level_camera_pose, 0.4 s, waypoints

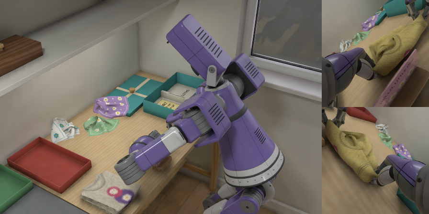R 61 1264 1652, -1 100 1, -98 -2 21, 0, tips 16 38 126, 22 52 126, 3 46 125, -13 47 122. L -78 1264 1443, -1 100 1, 58 2 -81, 0, tips 15 -37 126, 21 -53 126, 4 -50 126, -13 -47 121. Base. Camera 1281, 0 55 83, 100 0 0
R515816663499600501402498521000t500500500i500500500m500500500r500500500 L481816611499600501558502419000t500500500i500500500m500500500r500500500 B500500500

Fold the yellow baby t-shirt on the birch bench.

R515815663t503537481i496478489m503490494 L480815611499600501558502419000t504463482i498524489m501510494
